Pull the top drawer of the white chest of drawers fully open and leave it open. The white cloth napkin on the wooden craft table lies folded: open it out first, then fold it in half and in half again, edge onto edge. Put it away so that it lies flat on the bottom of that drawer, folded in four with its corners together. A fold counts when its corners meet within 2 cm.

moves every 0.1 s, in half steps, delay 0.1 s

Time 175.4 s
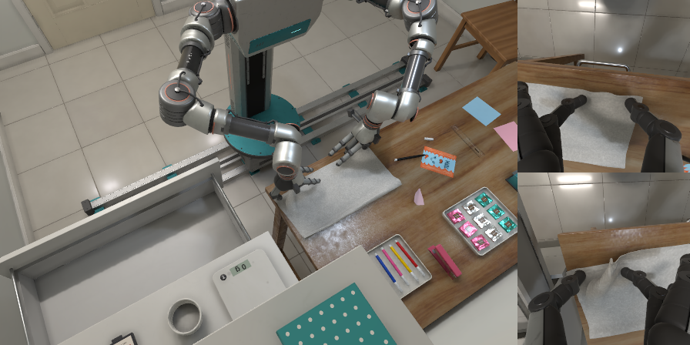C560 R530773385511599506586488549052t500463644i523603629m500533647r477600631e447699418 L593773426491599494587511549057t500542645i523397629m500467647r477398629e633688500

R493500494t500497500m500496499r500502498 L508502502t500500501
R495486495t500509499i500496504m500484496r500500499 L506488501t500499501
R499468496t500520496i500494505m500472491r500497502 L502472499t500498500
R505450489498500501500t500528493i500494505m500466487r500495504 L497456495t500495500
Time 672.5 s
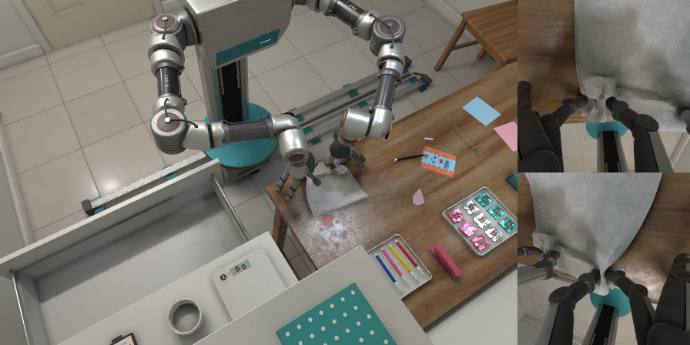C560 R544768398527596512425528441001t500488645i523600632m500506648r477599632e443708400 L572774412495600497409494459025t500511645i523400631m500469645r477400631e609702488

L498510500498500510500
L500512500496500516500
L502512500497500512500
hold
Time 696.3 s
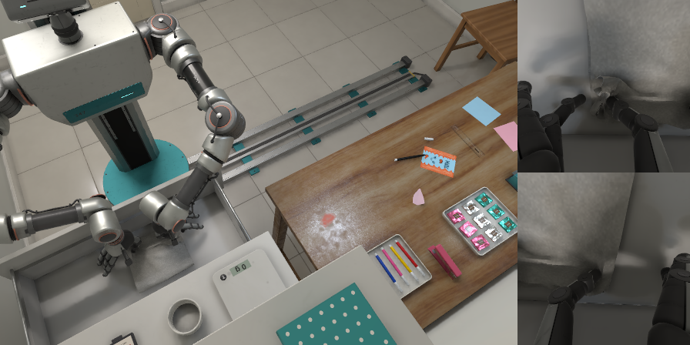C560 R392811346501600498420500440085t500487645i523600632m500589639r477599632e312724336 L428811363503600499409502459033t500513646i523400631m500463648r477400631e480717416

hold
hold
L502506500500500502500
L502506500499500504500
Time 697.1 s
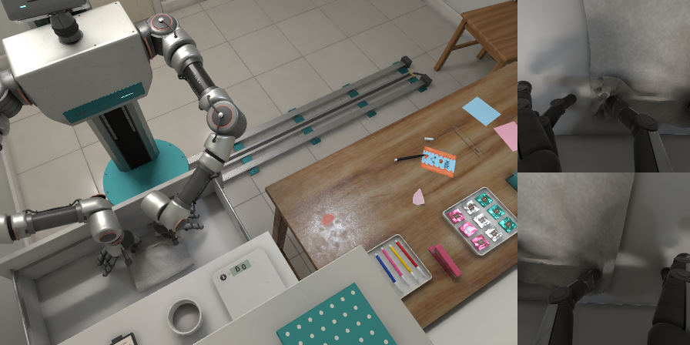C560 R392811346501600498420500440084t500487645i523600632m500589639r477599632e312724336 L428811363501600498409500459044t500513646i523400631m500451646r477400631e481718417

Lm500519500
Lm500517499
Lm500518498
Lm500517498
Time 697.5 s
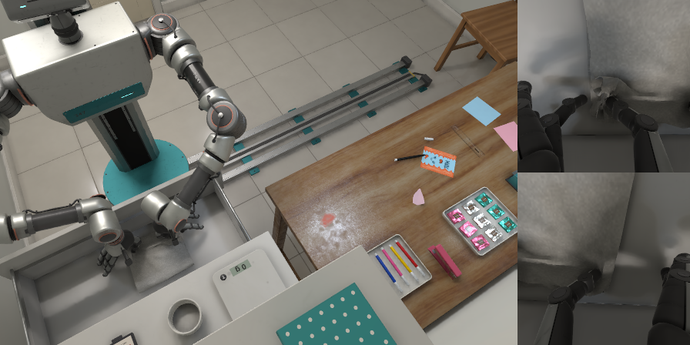C560 R392811346501600498420500440085t500487645i523600632m500589639r477599632e312724336 L428811363501600498409500459024t500512645i523400631m500470647r477400631e481718417

Lm500516497
Lm500515497
Lm500514496
hold
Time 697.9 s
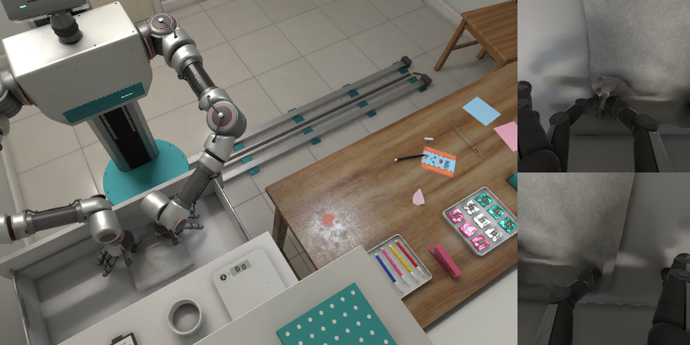C560 R392811346501600498420500440085t500487645i523600632m500589639r477599632e312724336 L428811363501600498409500459005t500512645i523400631m500489644r477400631e481718417

hold
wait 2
L502500500
L502494500
L502490500m500506498
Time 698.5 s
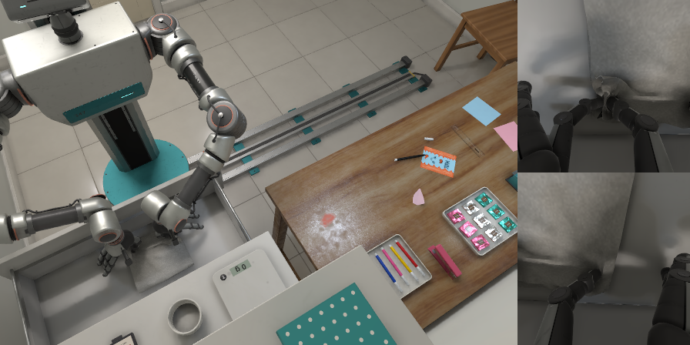C560 R392811346501600498420500440084t500487645i523600632m500589639r477599632e312724336 L428811363501600498409500459002t500513646i523400631m500493644r477400631e481717417

L500488500
L500492502
L499498506
L496500507
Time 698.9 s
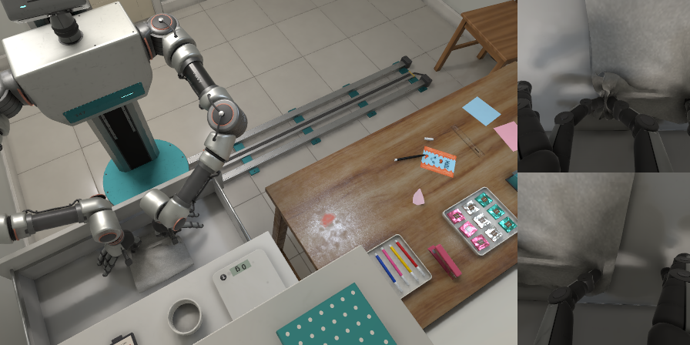C560 R392811346501600498420500440084t500487645i523600632m500589639r477599632e311724336 L428808363501600498409500459002t500513646i523400631m500494644r477400631e482716417

L496500507
hold
hold
hold
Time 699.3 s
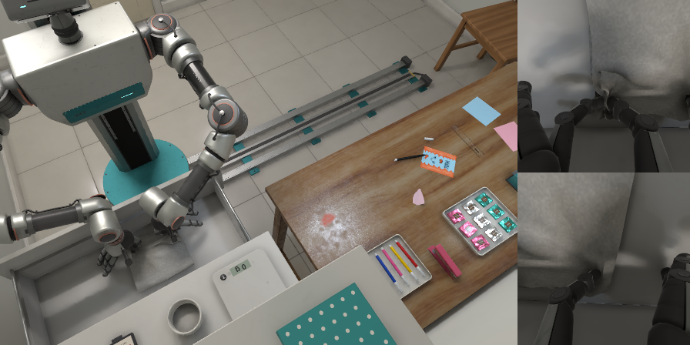C560 R392811346501600498420500440084t500487645i523600632m500589639r477599632e312724336 L427808365501600498409500459002t500513646i523400631m500494644r477400631e482716417

L499502504500500502500
L496502509499500504500
L498504508
L501508502500500502500
L500510498
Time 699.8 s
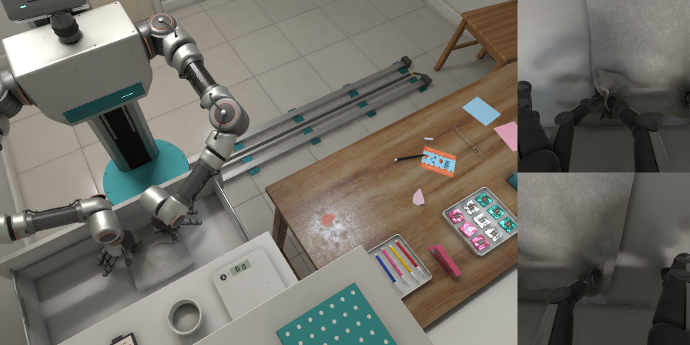C560 R392811346501600498420500440084t500487645i523600632m500589639r477599632e311724336 L427809366500600498409499459001t500513646i523400631m500494644r477400631e483716418

L500510498
L500512500e497498497
L502512500e497500497
hold
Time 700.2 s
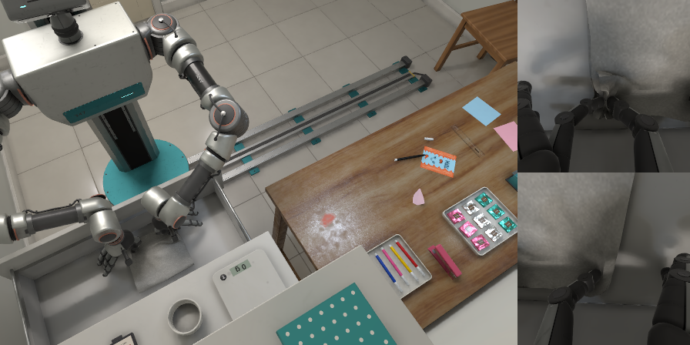C560 R392811346501600498420500440084t500487645i523600632m500589639r477599632e311724336 L427811366499600498409498459001t500513646i523400631m500494644r477400631e483717418

hold
Lt500497499m500486502
Lm500483504
Lm500482504
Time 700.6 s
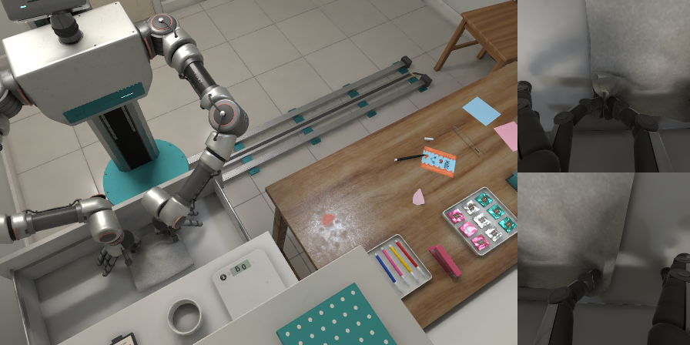C560 R392811346501600498420500440084t500487645i523600632m500589639r477599632e311724336 L427811366499600497409498459002t500513646i523400631m500493644r477400631e483717418

Lm500482503
Lm500483501
Lm500483501
Lm500483500
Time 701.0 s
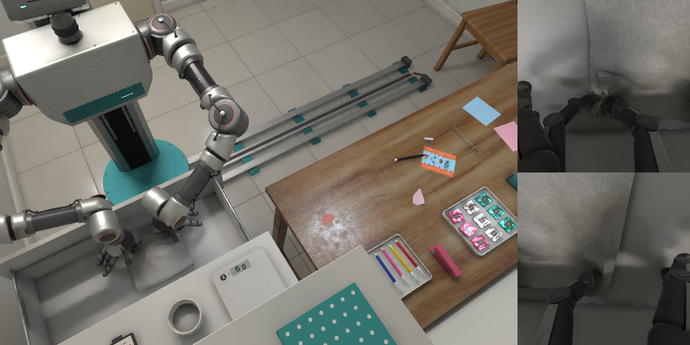C560 R392811346501600498420500440084t500487645i523600632m500589639r477599632e311724336 L427811366499600497409498459021t500512645i523400631m500473648r477400631e483717418

Lm500483500
Lm500482499
Lm500482498
Lm500482497
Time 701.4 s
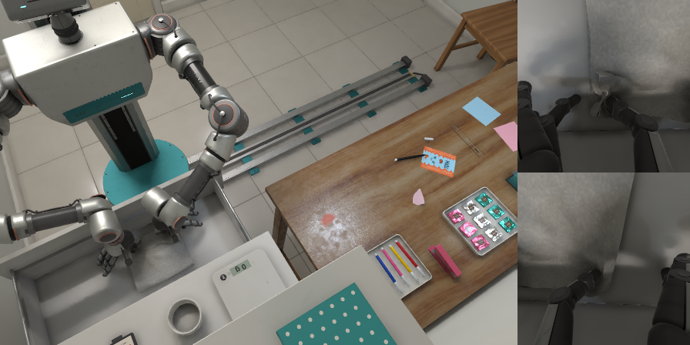C560 R392811346501600498420500440084t500487645i523600632m500589639r477599632e311724336 L427811366499600497409498459040t500512645i523400631m500455647r477400631e482717417

Lm500492498
Lm500502500
Lm500507501
Lm500496501
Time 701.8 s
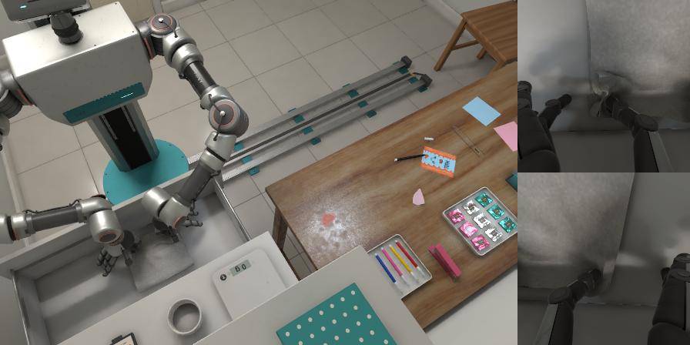C560 R392811346501600498420500440084t500487645i523600632m500589639r477599632e311724336 L427811366499600497409498459049t500512645i523400631m500445646r477400631e483717418

Lm500494501
Lm500486498
Lm500486498
Lm500487498
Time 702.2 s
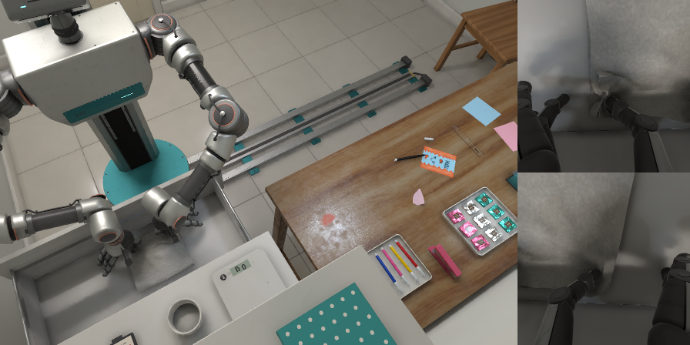C560 R392811346501600498420500440084t500487645i523600632m500589639r477599632e311724336 L427811366499600497409498459056t500512645i523400631m500438646r477400631e483717418

Lm500490498
Lm500491498
Lm500492498
Lm500493498
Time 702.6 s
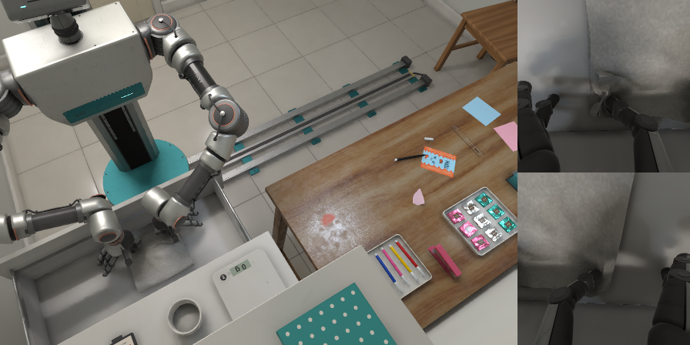C560 R392811346501600498420500440084t500487645i523600632m500589639r477599632e311724336 L427811366499600497409498459069t500512645i523400631m500425644r477400631e483717418

Lm500493498
Lm500493498
Lm500494498
Lm500493497
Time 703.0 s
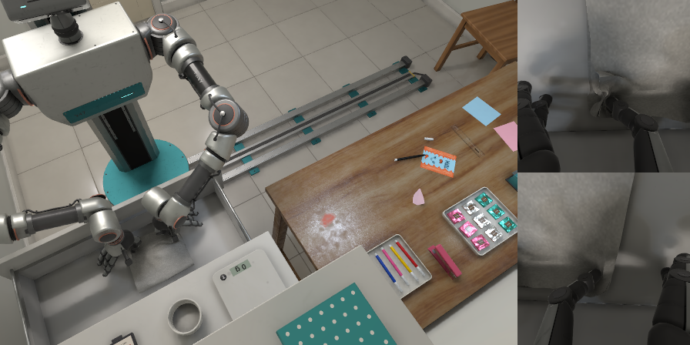C560 R392811346501600498420500440084t500487645i523600632m500589639r477599632e311724336 L427811366499600497409498459077t500512645i523400631m500417642r477400631e483717418

hold
L502502500
L502500500
L502498500
L503498503
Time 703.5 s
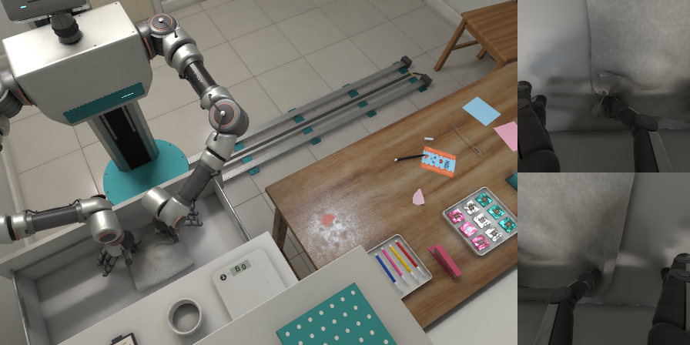C560 R392811346501600498420500440084t500488645i523600632m500589639r477599632e311724336 L427811366499600498409498459083t500511645i523400631m500410639r477400631e483717418

L505500503
L507502504
L507502504
L505502505
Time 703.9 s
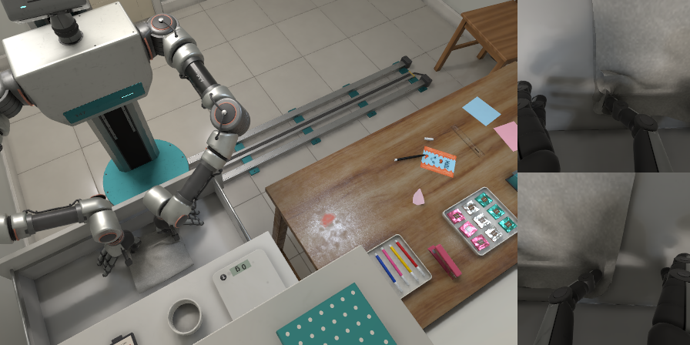C560 R392811346501600498420499440083t500489645i523600632m500589639r477599632e311724336 L428811367499600498409498459083t500511645i523400631m500410639r477400631e484716418

L505502505
L507502504
hold
hold
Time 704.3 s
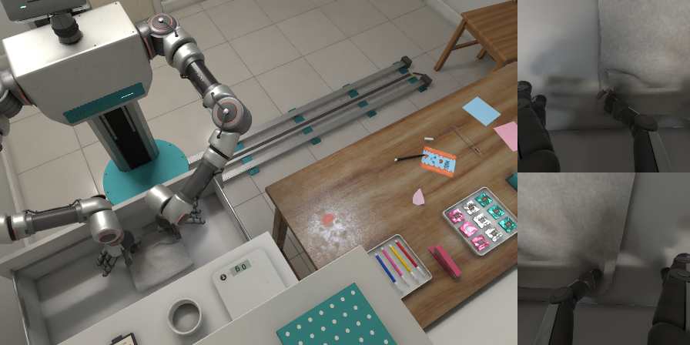C560 R392811346501600498420499440083t500488645i523600632m500589639r477599632e311724336 L429811368499600497409498459083t500511645i523400631m500410639r477400631e485716419

hold
L502480500500498500500
L504464501502494500500
L505472497503488503500
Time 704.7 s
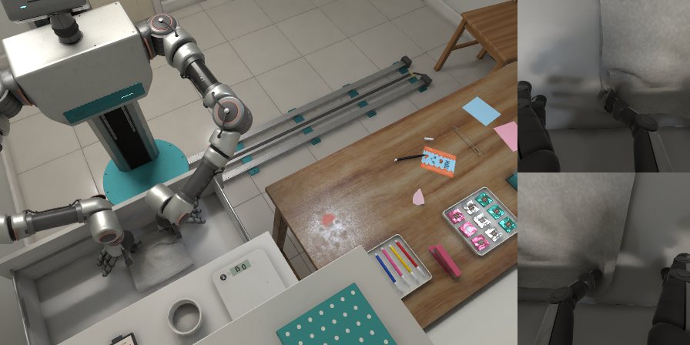C560 R392811346501600498420500440083t500489645i523600632m500589639r477599632e311724336 L430809368499600497409498459084t500512645i523400631m500410639r477400631e486715420

L507490498503482505500
L509498498505480505500
L507500496505480505500
L507502496505480505500
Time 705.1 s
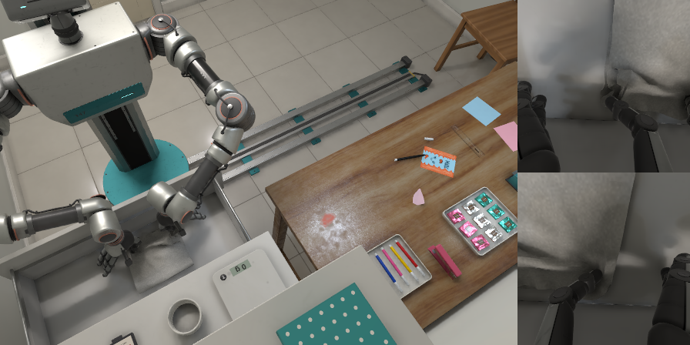C560 R392811346501600498420499440083t500489645i523600632m500589639r477599632e311724336 L431805368496600500415497448083t500511645i523400631m500410639r477400631e488714421

L507502498505480505500
L507502498502480507500
L507500498502480507500
L509500498505480505500
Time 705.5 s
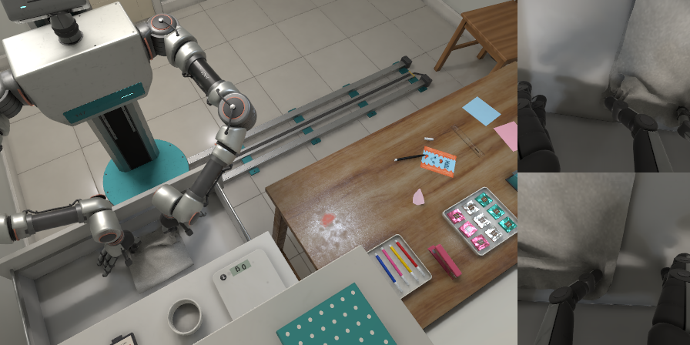C560 R392811346501600498420499440082t500489645i523600632m500589639r477599632e311724336 L432805367492600502424495435083t500510645i523400631m500410639r477400631e489716423

L509500498505480505500
L507502498505480505500
L507502498505480505500
L507500498503480505500
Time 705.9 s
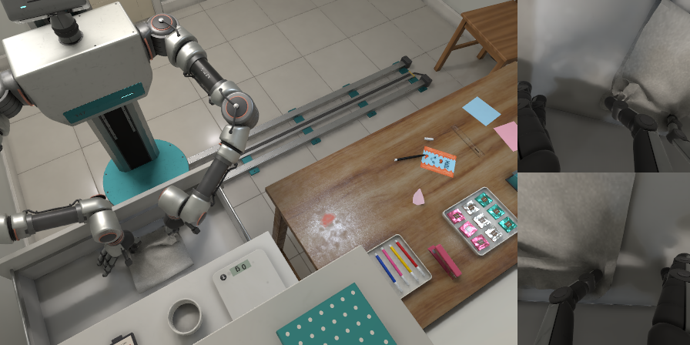C560 R392811346501600498420499440082t500489645i523600632m500589639r477599632e311724336 L434805367487599503435494424083t500510645i523400631m500410639r477400631e491717424

L507500496503480505500
L509500496505480505500
L509502498505482505500
L507502498503482505500
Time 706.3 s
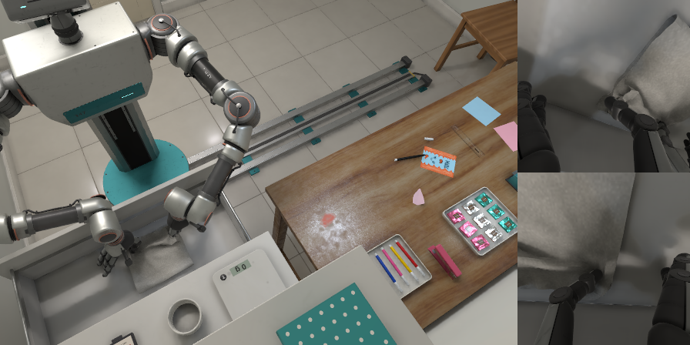C560 R392811346501600498420499440082t500489645i523600632m500589639r477599632e311724336 L436805366483598504448494415083t500510645i523400631m500410639r477400631e493718426

L507500498503480505500
L507500498504480507500
L507502498504480507500
L509502498505480505500
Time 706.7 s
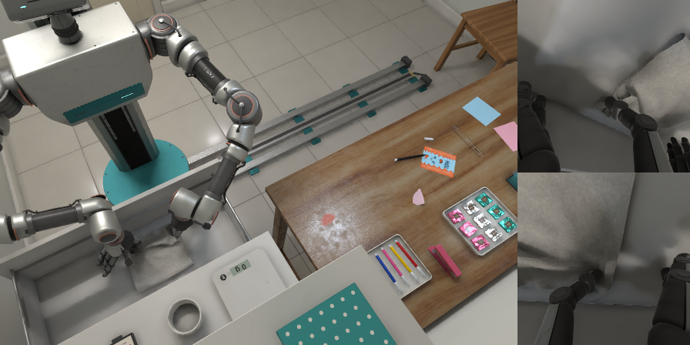C560 R392811346501600498420499440082t500489645i523600632m500589639r477599632e311724336 L437805366478597504461495408083t500510645i523400631m500410639r477400631e494720428

L507500498503480505500
L507500498503480505500
L507500498505480505500
L506502499505480505500r500499499
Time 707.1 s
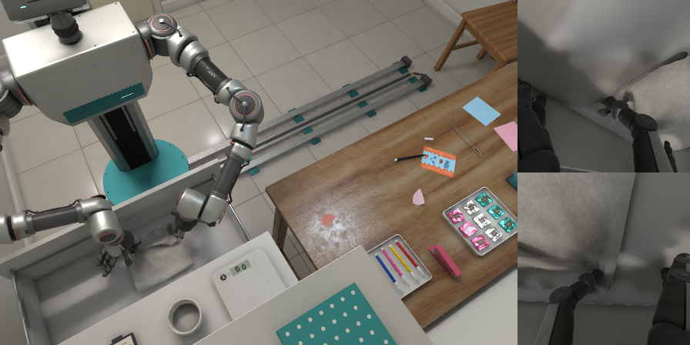C560 R392811346501600498420499440082t500489645i523600632m500589639r477599632e311724336 L439805366473596503476496403083t500510645i523400631m500410639r477401632e496721430

L506502499505480505500r500497497
L504502499505480505500r500496496
L504502501503482505500r500493494
L504500501503484505500r500491492
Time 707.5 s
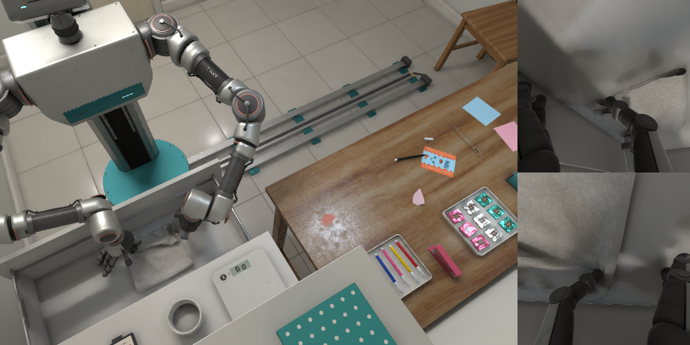C560 R392811346501600498420499440082t500490645i523600632m500589639r477599632e311724336 L441805365469595502490499401083t500510645i523400631m500410639r477402633e497723432

L500500502503486503500
L498500501
Lr500492493
Lr500493494
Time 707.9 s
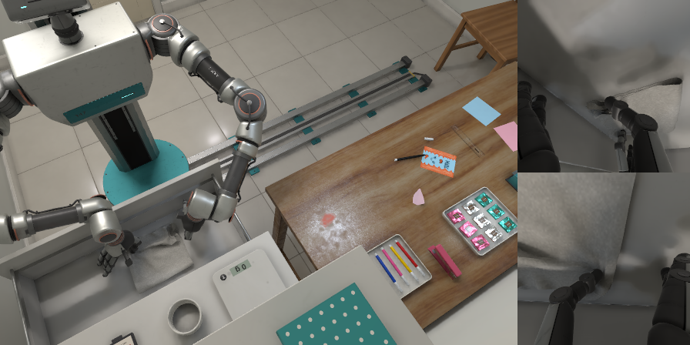C560 R392811346501600498420499440082t500490645i523600632m500589639r477599632e311724336 L442805365467594501497500400083t500510645i523400631m500410639r477401632e498723434

Lr500494495
L494498501
L490496483r500493494
L484492465r500492493
L480492458501494494500r500497497
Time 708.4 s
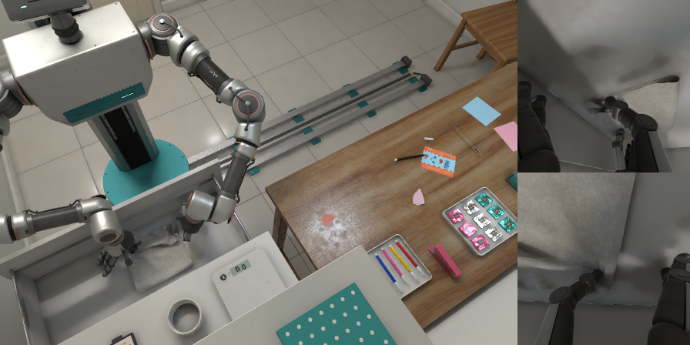C560 R392811346501600498420499440082t500490645i523600632m500589639r477599632e312724336 L441804362467594501498500400083t500510645i523400631m500410639r477396628e497723432

L476496463501492488500r500503503e463478458
L476498471502492484500r500505504
L478500480504492484500r500505504
L478500482504492484500
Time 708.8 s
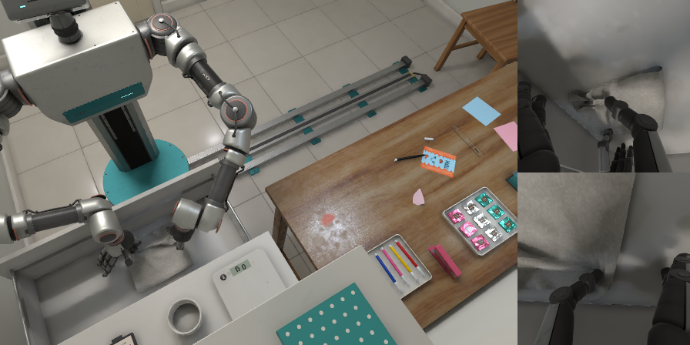C560 R392811346501600498420499440082t500490645i523600632m500589639r477599632e312724336 L436803355475597501503502400083t500510645i523400631m500410639r477398630e490720424

L478500482502492482500
L478500480502492482500
L476500482502492484500
L478500482502494484500
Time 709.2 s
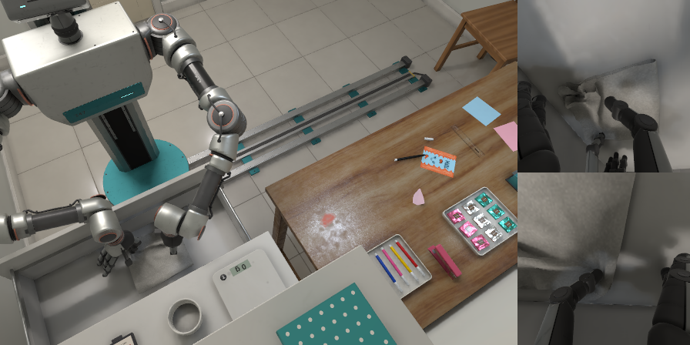C560 R392811346501600498420499440082t500490645i523600632m500589639r477599632e312724336 L431803351487599502510503401083t500510645i523400631m500410639r477400631e481717417

L479500485504494484500
L481500485503494486500
L484500488500494490500
L491500494499496494500
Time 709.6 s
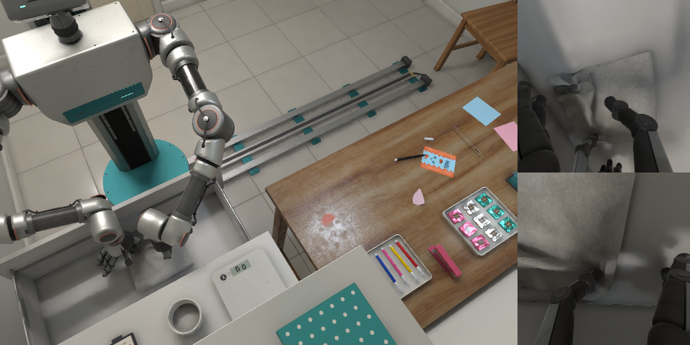C560 R392811346501600498420499440082t500490645i523600632m500589639r477599632e312724336 L427803348498600504515504401083t500510645i523400631m500410639r477400631e472715411

hold
hold
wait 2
L500502498
hold
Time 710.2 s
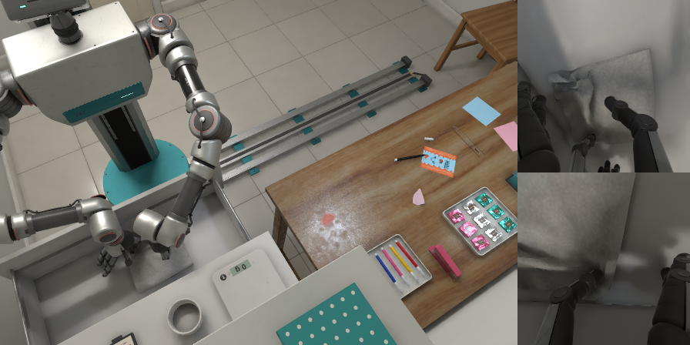C560 R392811346501600498420499440082t500490645i523600632m500589639r477599632e312724336 L426803348499600504516504401083t500510645i523400631m500410639r477400631e470714409

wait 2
Lt500503500i500511508m500512506r500511508
Li500520513r500520513
Li500521513m500520509r500521513
Li500522511m500523508r500522511
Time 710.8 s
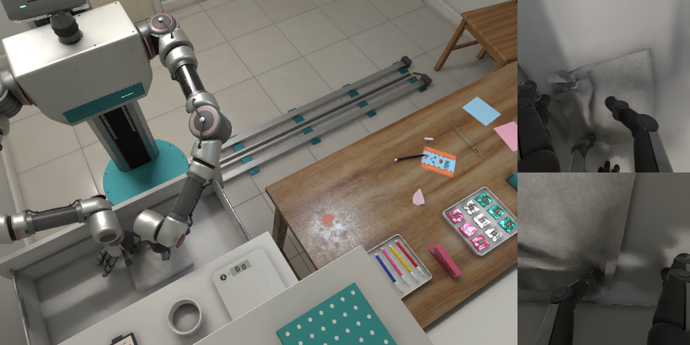C560 R392811346501600498420499440082t500490645i523600632m500589639r477599632e312724336 L427803347499600504516504401076t500512645i523408637m500418643r477408637e470714409

Li500522509m500523507r500522509
Li500523507m500523505r500523507
Li500523506m500523503r500523506
Li500523504m500523502r500523504
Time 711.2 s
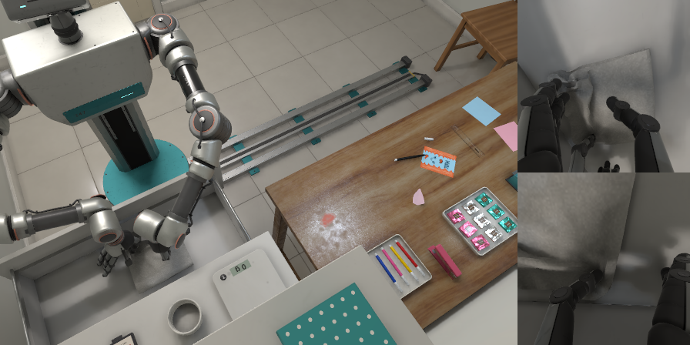C560 R392811346501600498420499440082t500490645i523600632m500589639r477599632e312724336 L427803347499600504516504401053t500513645i523434649m500443651r477434649e470714409

Li500523502m500523500r500523502
Li500523500m500522498r500523500
Li500522499m500517497r500522499
Li500517498m500512497r500518498
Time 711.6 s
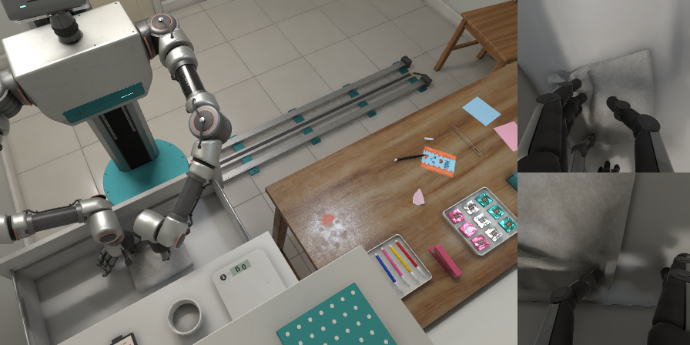C560 R392811346501600498420499440082t500490645i523600632m500589639r477599632e312724336 L427803347499600504516504401026t500514645i523461653m500469652r477461653e470714409

Li500497497m500503497r500497497
Li500509497m500507496r500509497
Li500509496r500509496
Li500513496r500513496
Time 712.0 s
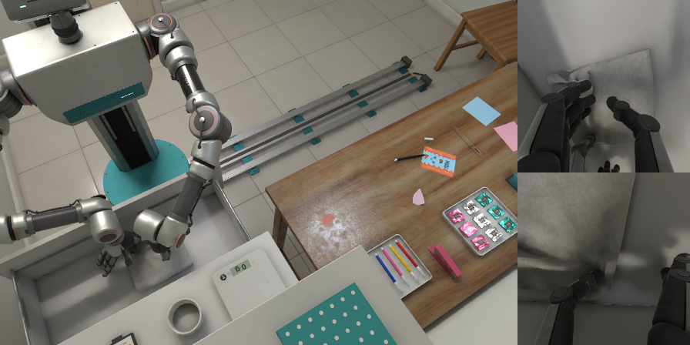C560 R392811346501600498420499440082t500490645i523600632m500589639r477599632e312724336 L427803347499600504516504401015t500513645i523472650m500481648r477472650e470714409

hold
Lm500501500
hold
hold
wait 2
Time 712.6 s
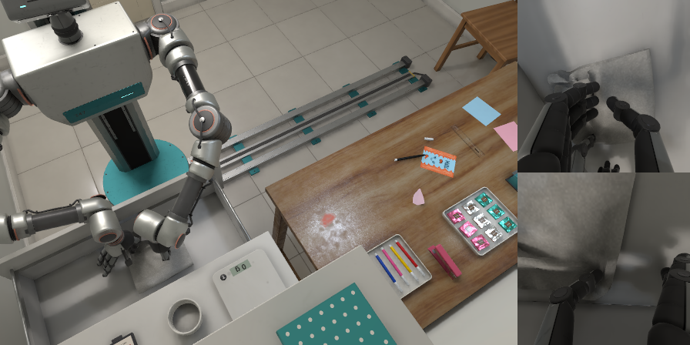C560 R392811346501600498420499440082t500490645i523600632m500589639r477599632e312724336 L427803347499600504516504401010t500513645i523485647m500485647r477485646e470714409

L500510498
L500518498
L500520498
L501520496
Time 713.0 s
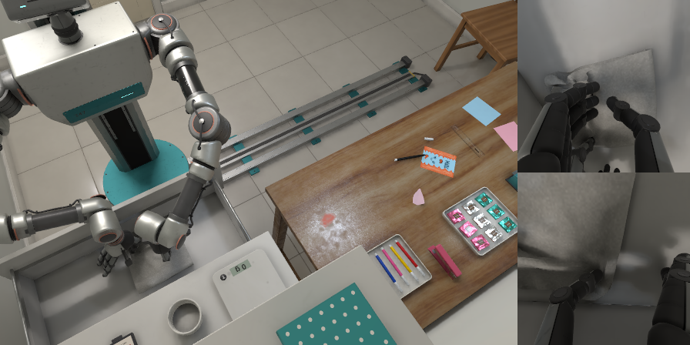C560 R392811346501600498420499440082t500490645i523600632m500589639r477599632e312724336 L427805347499600504516504401010t500513645i523485647m500485647r477485646e469716409

L501520496
L500520498
L500518498
L501518496
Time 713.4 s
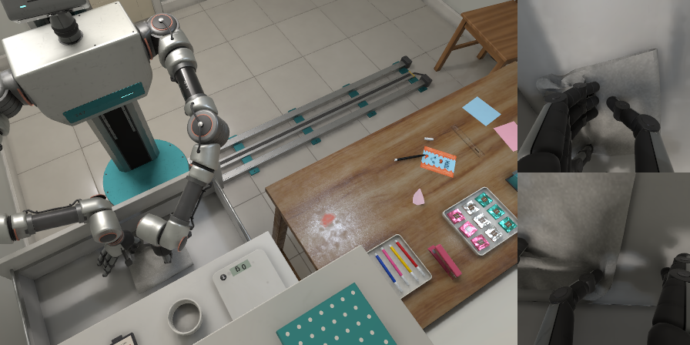C560 R392811346501600498420499440082t500490645i523600632m500589639r477599632e312724336 L427810347499600504516504401010t500513645i523485647m500485647r477485646e468719409

hold
L500508500
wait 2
Li500486500m500486500r500486500
Li500483502m500483502r500483502
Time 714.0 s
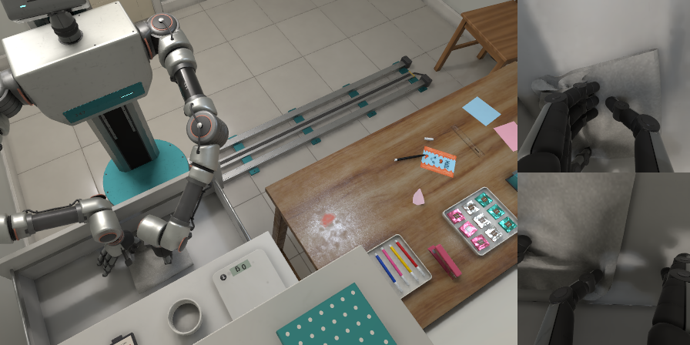C560 R392811346501600498420499440082t500490645i523600632m500589639r477599632e312724336 L427811346499600503516503401009t500512644i523485646m500485647r477485646e467720409

Li500482502m500482502r500482502
Li500481501m500481501r500481501
Li500482500m500482500r500482500
Li500483499m500483499r500483499
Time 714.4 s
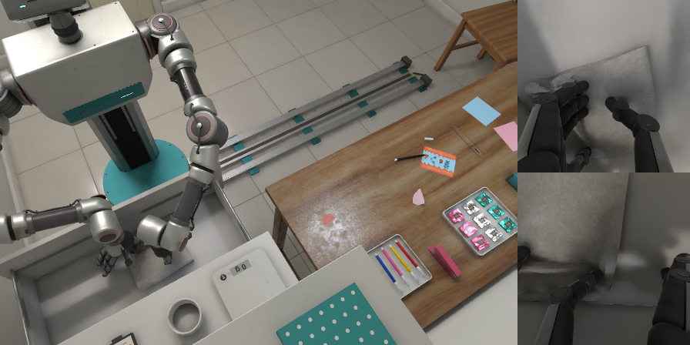C560 R392811346501600498420499440082t500490645i523600632m500589639r477599632e312724336 L427811346499600504516504401027t500511644i523467648m500467648r477467648e467720409

Li500486499m500486499r500486499
hold
hold
hold
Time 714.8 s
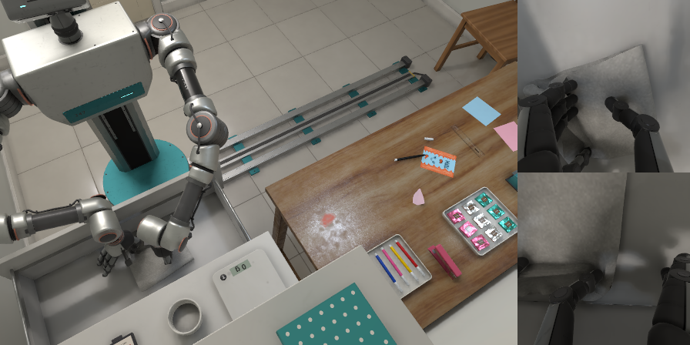C560 R392811346501600498420499440082t500490645i523600632m500589639r477599632e312724336 L427811346499600503516503401040t500511644i523453647m500453647r477453647e467720409

L500506500502500500500
hold
hold
hold
L500508500506500499500
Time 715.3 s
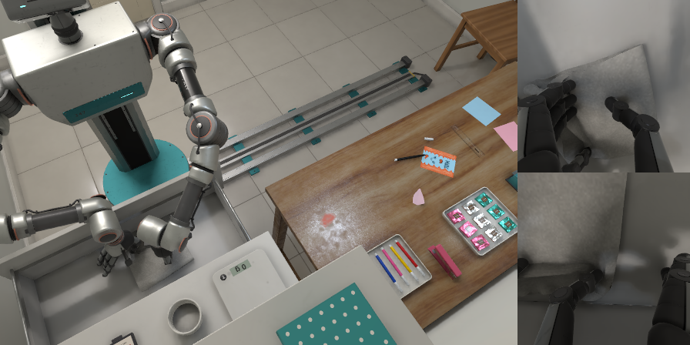C560 R392811346501600498420499440082t500490645i523600632m500589639r477599632e312724336 L427811346499600504516504401042t500511644i523451647m500451647r477451647e467720409

L500508500512500501500
hold
L500508500504500501500
hold
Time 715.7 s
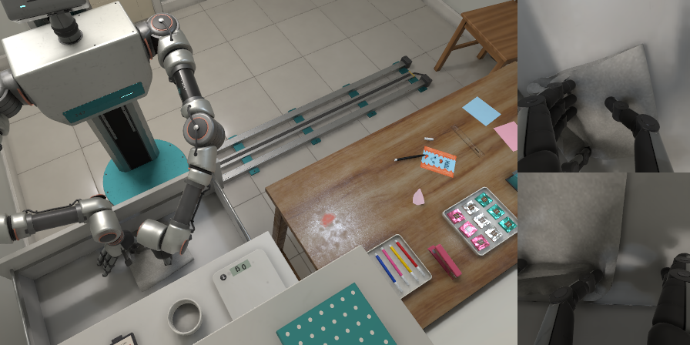C560 R392811346501600498420499440082t500490645i523600632m500589639r477599632e312724336 L427811346499600508516508402042t500511644i523451647m500451647r477451647e464721408

hold
Li500490500m500490500r500490500
Li500492501m500492501r500492501
Li500493501m500492501r500492501
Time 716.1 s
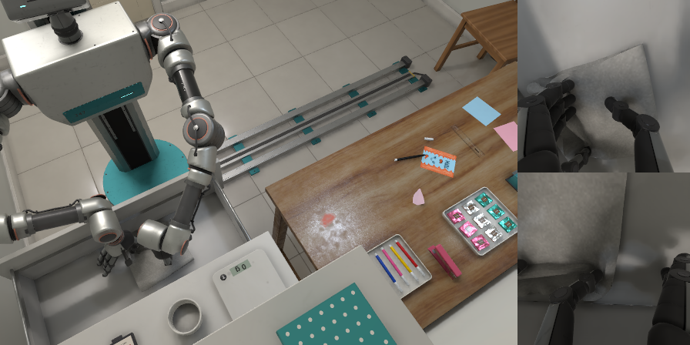C560 R392811346501600498420499440082t500490644i523600632m500589639r477599632e312724336 L427811346498600509516509402046t500511644i523447647m500447647r477447647e464722408

Li500494501m500494501r500494501
Li500494500m500493500r500493500
Li500493500m500493500r500493500
Li500493500m500493500r500492500
Li500493500m500493500r500493499
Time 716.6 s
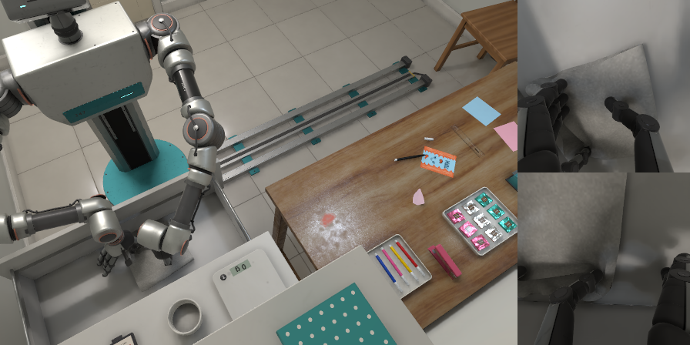C560 R392811346501600498420499440082t500490644i523600632m500589639r477599632e312724336 L427811346499600509516509402055t500510643i523438648m500437648r477437648e464722408

Li500493499m500493499r500492499
Li500492498m500492499r500492498
Li500493498m500493498r500493498
hold
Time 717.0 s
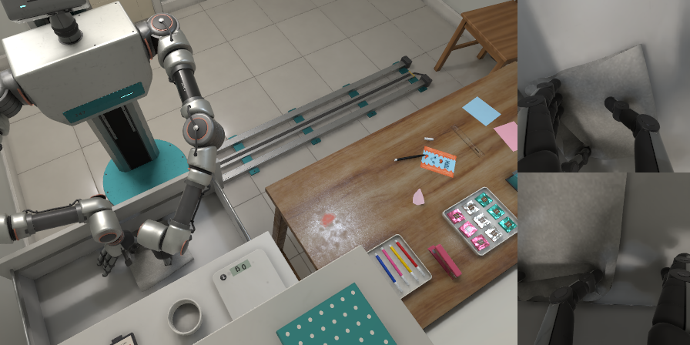C560 R392811346501600498420499440082t500490644i523600632m500589639r477599632e312724336 L427811346498600509516509402064t500510643i523429647m500428647r477428647e464722408

hold
hold
L501508504492500498500
L501508504484500498500
